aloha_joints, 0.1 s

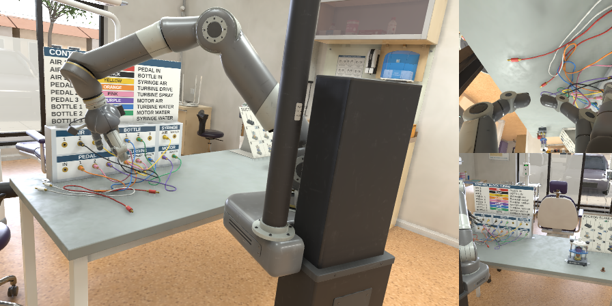R joints -53 34 0 80 -49 99 21, 456 393 997, 10 -40 -91, 99 15 4, 16, tips 0 -21 158, 30 124 157, 0 19 160, -30 125 157. Torso joints 692. Base. Camera -573 540 1283, 87 -44 -24, -43 -90 10
[-0.933, 0.593, 0.007, 1.404, -0.855, 1.722, 0.359, 0.11, 0.000, -0.021, 0.158, 0.030, 0.124, 0.157, 0.000, 0.019, 0.160, -0.030, 0.125, 0.157, 0.692, 0.000, 0.000, 0.000]

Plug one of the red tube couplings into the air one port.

[-0.927, 0.652, -0.039, 1.371, -0.756, 1.803, 0.635, 0.11, 0.000, -0.022, 0.158, 0.030, 0.124, 0.157, 0.000, 0.019, 0.160, -0.030, 0.124, 0.157, 0.692, 0.000, 0.000, 0.000]
